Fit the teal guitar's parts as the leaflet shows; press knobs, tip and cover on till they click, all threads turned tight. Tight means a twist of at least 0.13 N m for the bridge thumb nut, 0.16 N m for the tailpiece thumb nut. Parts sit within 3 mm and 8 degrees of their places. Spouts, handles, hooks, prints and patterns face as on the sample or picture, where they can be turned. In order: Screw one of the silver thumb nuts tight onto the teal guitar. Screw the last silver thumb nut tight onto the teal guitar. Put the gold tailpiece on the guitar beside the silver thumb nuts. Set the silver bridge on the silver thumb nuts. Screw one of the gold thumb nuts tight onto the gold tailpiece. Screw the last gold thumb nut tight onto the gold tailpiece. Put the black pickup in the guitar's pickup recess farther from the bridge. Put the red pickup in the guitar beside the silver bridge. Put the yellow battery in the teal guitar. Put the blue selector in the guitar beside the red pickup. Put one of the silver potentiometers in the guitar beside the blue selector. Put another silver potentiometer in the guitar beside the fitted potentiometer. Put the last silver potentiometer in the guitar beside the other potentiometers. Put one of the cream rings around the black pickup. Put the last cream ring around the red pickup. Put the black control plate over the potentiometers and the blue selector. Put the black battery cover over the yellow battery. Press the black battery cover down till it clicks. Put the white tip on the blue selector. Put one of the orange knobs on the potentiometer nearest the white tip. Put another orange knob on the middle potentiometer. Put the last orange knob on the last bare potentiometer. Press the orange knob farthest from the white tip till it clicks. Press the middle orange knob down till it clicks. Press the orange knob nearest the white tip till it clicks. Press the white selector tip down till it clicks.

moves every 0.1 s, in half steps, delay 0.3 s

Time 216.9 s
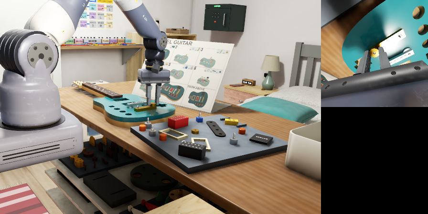C515 R500574535499600500403499475022e463454493

R498502499500554500500
R498502499500526500500
hold
hold
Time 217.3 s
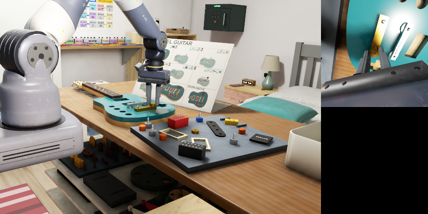C515 R500574535500600501408499539022e463454492

R498502499498502499515
hold
hold
hold
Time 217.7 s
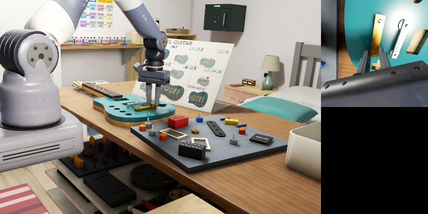C515 R500574535499600501411499545022e463454492

R497498501
R497488501
R500476500500496500500
R507468490500476500500
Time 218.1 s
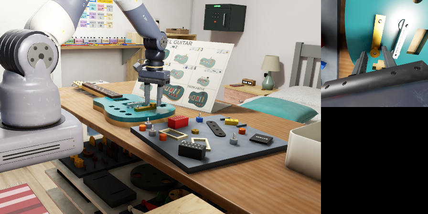C515 R500574535500600500411500546037e463454492

R514468478500454500500
R520478470500438500500
R524490465500428500500
R525498464500426500500
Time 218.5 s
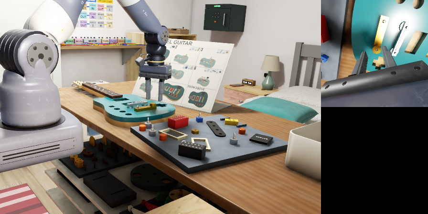C515 R502568533500600500406500534037e462452490

R525500464498424499500
R525502464498424499500
R525502464500424500500
R525502464500424500500
